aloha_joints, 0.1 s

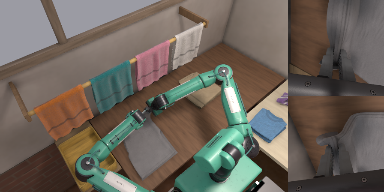R joints 118 28 -117 108 -100 57 -8, 636 -69 140, 49 12 -86, -87 0 -49, 11. L joints 108 29 -105 108 75 -69 -8, 631 64 137, 48 -9 -87, -87 0 -49, 11. Torso joints 465. Base. Camera -29 412 1258, 54 -37 -76, -60 -80 -4
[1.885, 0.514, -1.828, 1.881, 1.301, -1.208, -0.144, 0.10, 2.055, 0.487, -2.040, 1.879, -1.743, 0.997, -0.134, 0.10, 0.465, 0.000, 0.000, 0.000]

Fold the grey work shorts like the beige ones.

[1.903, 0.532, -1.809, 1.929, 1.328, -1.235, -0.124, 0.05, 2.083, 0.500, -2.024, 1.926, -1.715, 1.029, -0.120, 0.05, 0.465, 0.000, 0.000, 0.001]
